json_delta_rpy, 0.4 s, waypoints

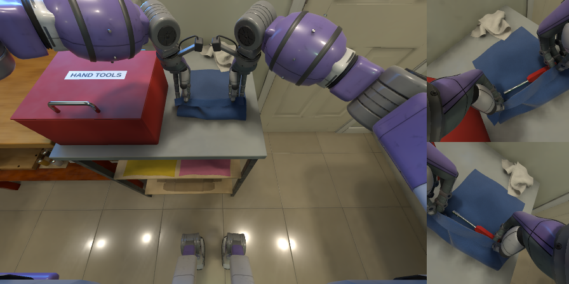R 528 -67 907, -45 5 -89, 89 -2 -45, 0, tips 18 43 122, 22 58 125, 4 55 125, -12 50 122. L 531 92 907, -45 -3 -89, -90 2 45, 0, tips 16 -38 125, 21 -51 126, 8 -49 127, -13 -47 121. Base. Head 0 62. Camera 143 0 1316, 47 0 -88, 0 -100 0

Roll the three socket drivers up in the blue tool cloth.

{"right": {"position": {"x": 20.7, "y": -0.1, "z": -10.4}, "rotation": {"roll": 0.0, "pitch": 0.4, "yaw": 0.0}, "thumb": {"thumb_x": 1.2, "thumb_y": 22.3, "thumb_z": -11.6}, "index": {"index_x": -2.1, "index_y": -18.7, "index_z": -8.1}, "middle": {"middle_x": 0.6, "middle_y": -8.2, "middle_z": -4.3}, "ring": {"ring_x": 0.0, "ring_y": -0.1, "ring_z": 0.0}}, "left": {"position": {"x": 21.4, "y": 0.9, "z": -10.6}, "rotation": {"roll": 0.0, "pitch": 0.8, "yaw": 0.0}, "thumb": {"thumb_x": 3.2, "thumb_y": -33.1, "thumb_z": -15.8}, "index": {"index_x": -1.4, "index_y": 19.7, "index_z": -9.2}, "middle": {"middle_x": -3.4, "middle_y": 11.3, "middle_z": -6.5}, "ring": {"ring_x": 0.0, "ring_y": 0.2, "ring_z": -0.1}}}
